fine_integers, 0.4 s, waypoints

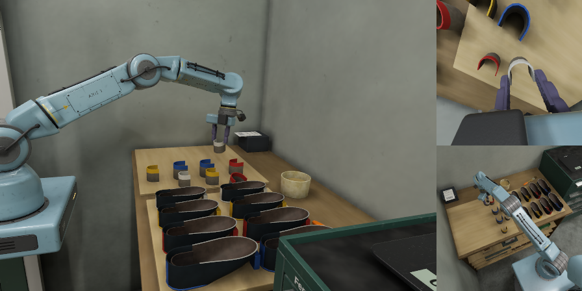R 698 189 131, -11 -9 -99, -70 72 1, 39. Camera 357 -820 416, 29 92 -28, 96 -29 3
69795,18919,13066,11324,-27770,677,3879

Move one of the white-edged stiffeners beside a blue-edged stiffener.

67264,21533,10074,4382,-28496,441,3330
